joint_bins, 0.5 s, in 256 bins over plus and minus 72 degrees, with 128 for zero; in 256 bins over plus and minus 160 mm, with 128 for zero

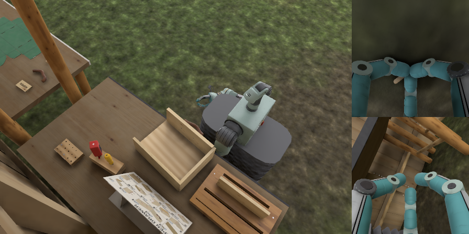R joints -5 29 -21 131 69 -37 160, 402 -48 572, 59 80 -9, -6 -7 -100, 16, tips 0 -16 147, 14 8 147, -13 8 147. L joints -4 9 62 26 8 -34 -83, 33 451 0, -11 11 -99, -85 50 15, 2, tips 0 8 132, 9 -4 132, -8 -4 132. Torso joints 14. Base. Camera -117 931 2141, 31 -42 -86, -78 -62 2

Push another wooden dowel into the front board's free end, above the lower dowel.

128 128 128 128 128 128 128 29 128 128 128 128 128 128 128 128 128 125 122 130 144 131 117 130 1 128 128 128 128 128 128 128 128 128 128 128 128 128
